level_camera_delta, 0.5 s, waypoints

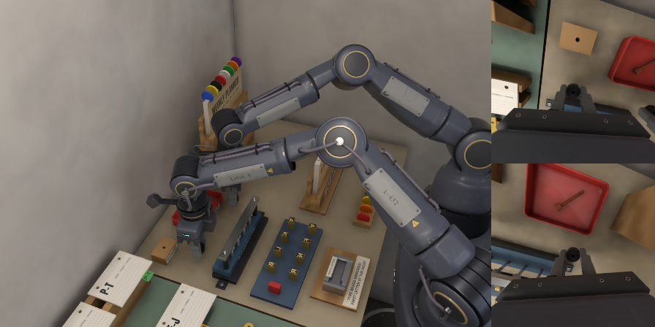R -60 911 902, 0 100 0, 0 0 100, 25. L -137 910 741, 0 100 0, 23 0 97, 25. Base. Camera 962, -2 66 75, 100 3 0

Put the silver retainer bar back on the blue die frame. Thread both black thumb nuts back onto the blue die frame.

R513432489500500500475 L516432489500501500475 B500499500
